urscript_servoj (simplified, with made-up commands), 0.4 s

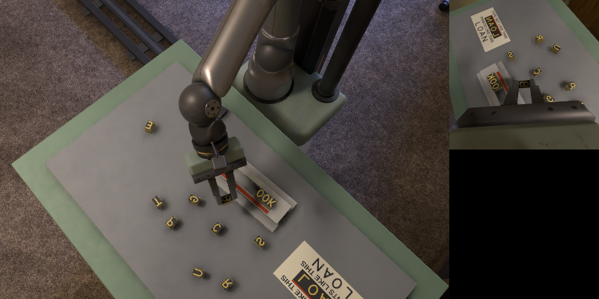R joints -36 -1 -18 109 33 53 -66, 457 235 953, 22 54 -81, 93 -38 1, 23. Torso joints 276. Base. Camera 602 386 1747, -25 -27 -93, -73 69 0
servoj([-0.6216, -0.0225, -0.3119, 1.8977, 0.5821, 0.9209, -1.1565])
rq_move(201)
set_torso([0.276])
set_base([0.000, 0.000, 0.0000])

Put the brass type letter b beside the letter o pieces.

servoj([-0.6314, -0.0339, -0.3016, 1.9389, 0.6505, 1.1163, -1.5161])
rq_move(255)
